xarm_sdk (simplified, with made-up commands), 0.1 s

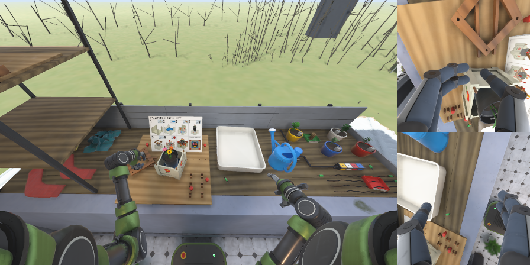R 372 -389 255, 37 -18 -91, -91 -29 -31, 124, tips 0 -71 145, 12 70 147, -12 70 147. L 553 368 183, 16 2 -99, 96 -25 15, 21, tips 0 40 146, 12 1 141, -12 4 137. Base. Head 0 46. Camera 113 1 928, 70 0 -72, 0 -100 0
right.set_servo_cartesian([371.6, -389.1, 255.1, -161.3, -15.7, -77.3])
right.set_gripper_position(836)
right.move_thumb(0.0, -71.2, 145.3)
right.move_index(11.5, 70.0, 146.8)
right.move_middle(-11.5, 69.7, 146.8)
left.set_servo_cartesian([552.6, 367.6, 182.7, 171.3, -3.2, 76.1])
left.set_gripper_position(139)
left.move_thumb(0.0, 40.2, 145.8)
left.move_index(11.5, 0.6, 140.7)
left.move_middle(-11.5, 4.2, 137.4)
base.move(0.0, 0.0, 0.0)
head.move(-0.1, 45.7)

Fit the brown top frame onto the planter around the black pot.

right.set_servo_cartesian([371.7, -389.3, 255.1, -161.3, -15.7, -77.3])
right.set_gripper_position(834)
right.move_thumb(0.0, -71.2, 145.4)
right.move_index(11.5, 69.9, 146.8)
right.move_middle(-11.5, 69.6, 146.9)
left.set_servo_cartesian([551.6, 429.6, 126.8, 172.1, -1.6, 80.4])
left.set_gripper_position(140)
left.move_thumb(0.0, 40.4, 145.8)
left.move_index(11.5, 0.5, 140.7)
left.move_middle(-11.5, 3.6, 137.8)
base.move(0.0, -0.2, 0.0)
